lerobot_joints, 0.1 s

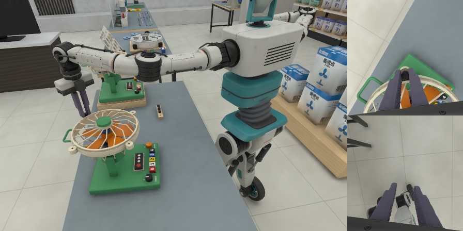R joints 114 69 -114 127 -83 84 -90, 352 -286 210, 0 0 -100, -55 -83 0, 38. L joints 52 99 -48 53 93 -96 -23, 233 769 263, 1 0 -100, 35 -94 0, 16. Torso joints 387. Base. Camera -579 794 756, 71 -39 -59, -50 -86 -2
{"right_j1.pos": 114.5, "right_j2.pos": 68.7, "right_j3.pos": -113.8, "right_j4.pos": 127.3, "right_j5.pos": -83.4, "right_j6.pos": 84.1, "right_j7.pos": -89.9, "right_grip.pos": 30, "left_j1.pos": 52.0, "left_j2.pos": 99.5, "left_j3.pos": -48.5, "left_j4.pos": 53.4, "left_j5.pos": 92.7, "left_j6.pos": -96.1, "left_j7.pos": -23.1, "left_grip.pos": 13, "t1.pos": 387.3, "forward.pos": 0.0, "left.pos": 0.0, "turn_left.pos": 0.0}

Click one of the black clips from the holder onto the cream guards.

{"right_j1.pos": 114.6, "right_j2.pos": 68.7, "right_j3.pos": -113.7, "right_j4.pos": 127.3, "right_j5.pos": -83.3, "right_j6.pos": 84.2, "right_j7.pos": -90.0, "right_grip.pos": 30, "left_j1.pos": 51.9, "left_j2.pos": 98.6, "left_j3.pos": -46.2, "left_j4.pos": 52.7, "left_j5.pos": 90.7, "left_j6.pos": -97.9, "left_j7.pos": -23.3, "left_grip.pos": 0, "t1.pos": 386.6, "forward.pos": 0.0, "left.pos": 0.0, "turn_left.pos": 0.0}
